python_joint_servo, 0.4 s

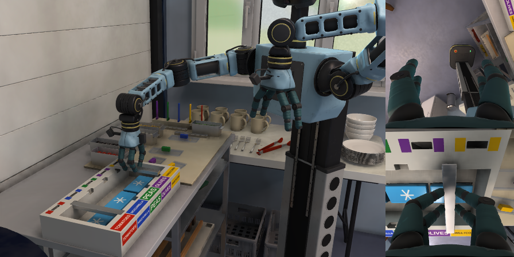R joints 80 29 -92 63 -94 80 -4, 585 -194 93, 0 0 -100, -78 -63 0, 15, tips 18 -16 129, 19 16 130, -19 16 130, -19 -15 130. L joints -10 131 33 127 -47 79 -41, 347 221 338, 0 0 -100, 0 -100 0, 112, tips 19 66 131, 19 -66 131, -19 -66 131, -19 66 131. Torso joints 785. Base. Camera 1026 901 619, -50 -80 -32, -85 53 1
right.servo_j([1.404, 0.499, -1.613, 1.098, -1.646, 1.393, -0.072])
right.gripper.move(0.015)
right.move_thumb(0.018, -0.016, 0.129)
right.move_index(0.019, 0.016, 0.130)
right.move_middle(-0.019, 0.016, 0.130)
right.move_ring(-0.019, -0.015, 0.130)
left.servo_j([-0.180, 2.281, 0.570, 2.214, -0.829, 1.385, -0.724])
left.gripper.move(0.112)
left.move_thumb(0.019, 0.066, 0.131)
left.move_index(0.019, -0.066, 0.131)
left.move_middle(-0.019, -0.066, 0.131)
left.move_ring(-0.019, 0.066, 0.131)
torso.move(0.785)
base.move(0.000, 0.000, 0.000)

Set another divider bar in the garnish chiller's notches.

right.servo_j([1.390, 0.496, -1.617, 1.093, -1.651, 1.377, -0.073])
right.gripper.move(0.000)
right.move_thumb(0.018, 0.004, 0.120)
right.move_index(0.019, -0.017, 0.110)
right.move_middle(-0.019, -0.017, 0.110)
right.move_ring(-0.019, 0.018, 0.110)
